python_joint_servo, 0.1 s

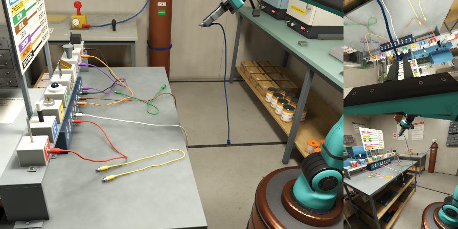R joints 6 -16 89 0 61 0, 615 -57 1266, 71 -7 -70, 10 100 0, 13. Base. Camera 842 980 1521, -10 -86 -51, -99 9 4
arm.servo_j([0.105, -0.271, 1.552, 0.005, 1.070, -0.005])
arm.gripper.move(0.013)
base.move(0.000, 0.000, 0.000)

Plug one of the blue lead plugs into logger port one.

arm.gripper.move(0.000)
